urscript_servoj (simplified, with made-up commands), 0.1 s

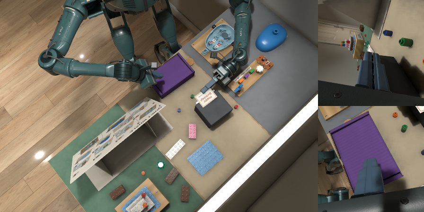R joints 88 45 -79 103 -69 66 -34, 457 -62 139, 1 63 -78, 100 -1 0, 0. L joints 52 42 -55 83 -49 44 -162, 574 93 81, 30 -93 -21, -7 20 -98, 0. Torso joints 261. Base. Camera 878 -175 1190, -27 6 -96, 38 92 -5
right: servoj([1.5339, 0.7821, -1.3790, 1.8042, -1.1996, 1.1594, -0.5901])
right: rq_move(255)
left: servoj([0.9011, 0.7411, -0.9522, 1.4500, -0.8600, 0.7596, -2.8200])
left: rq_move(254)
set_torso([0.261])
set_base([0.000, 0.000, 0.0000])

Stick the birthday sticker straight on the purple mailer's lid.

right: rq_move(254)
left: servoj([0.9024, 0.7406, -0.9511, 1.4488, -0.8595, 0.7602, -2.8209])
left: rq_move(255)
